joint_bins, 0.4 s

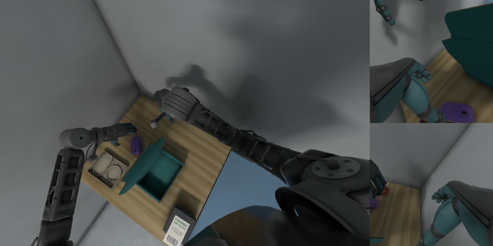R joints 20 12 -31 126 2 -105 33, 475 -98 326, 0 0 -100, 100 0 0, 96, tips 15 -12 123, 21 106 124, 4 106 125, -13 107 122. L joints 32 31 -40 91 72 -74 -52, 509 114 187, 0 0 -100, -10 100 0, 80, tips 15 1 124, 21 -94 126, 4 -94 126, -13 -95 121. Torso joints 517. Base. Camera 207 -30 855, 31 -19 -93, -53 -85 0

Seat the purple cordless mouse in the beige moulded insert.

128 128 128 128 128 128 128 255 128 128 128 128 128 128 128 128 128 128 128 128 141 112 115 78 145 112 51 212 128 128 128 128 128 128 128 128 128 128 128 128 128 128 128 128
